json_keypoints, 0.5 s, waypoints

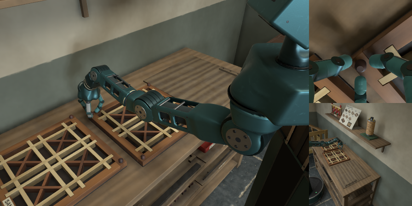R 585 -456 48, 8 -6 -100, -88 47 -9, 30, tips 0 -23 151, 20 12 151, -20 12 151. Base. Camera 317 420 745, -2 -80 -60, -100 3 0
{"arm": {"points": [575.7, -449.2, 167.0, 606.7, -467.4, 49.8, 563.0, -444.3, 45.2], "thumb": [0.0, -22.7, 151.5], "index": [20.0, 11.5, 151.5], "middle": [-20.4, 11.8, 151.3]}, "base": [0.0, 0.0, 0.000]}

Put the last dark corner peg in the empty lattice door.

{"arm": {"points": [576.8, -447.4, 174.8, 614.5, -469.1, 58.4, 557.4, -438.9, 52.3], "thumb": [0.0, -33.3, 152.2], "index": [28.7, 16.8, 151.8], "middle": [-29.0, 17.0, 152.2]}, "base": [-0.1, 0.0, 0.000]}
